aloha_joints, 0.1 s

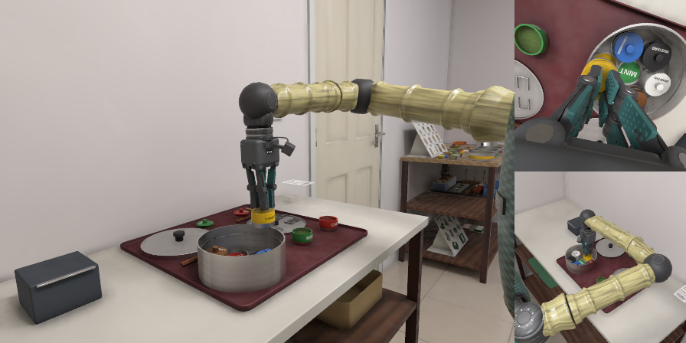R joints 102 35 84 112 100 88 -87, 660 -37 155, -1 -1 -100, 30 95 -1, 8. Torso joints 586. Base. Camera 325 672 361, 43 -89 -17, -90 -43 -4
[1.782, 0.614, 1.464, 1.947, 1.743, 1.531, -1.521, 0.08, 0.586, 0.000, 0.000, 0.000]

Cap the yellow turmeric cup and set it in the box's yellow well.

[1.780, 0.597, 1.463, 1.928, 1.738, 1.525, -1.523, 0.00, 0.586, 0.000, 0.000, 0.000]
